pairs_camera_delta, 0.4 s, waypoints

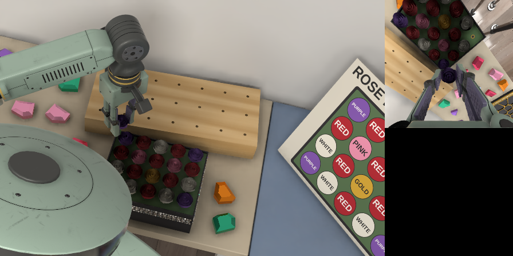R -152 -17 1365, -13 59 80, -80 41 -43, 31. Base. Camera 1261, 13 -59 -79

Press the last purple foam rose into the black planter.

position x=-9 y=+78 z=-51 rotation rx=-0.8 ry=+0.8 rz=+0.8 grip=-8 | base forward=+0 left=+0 turn_left=+0.0
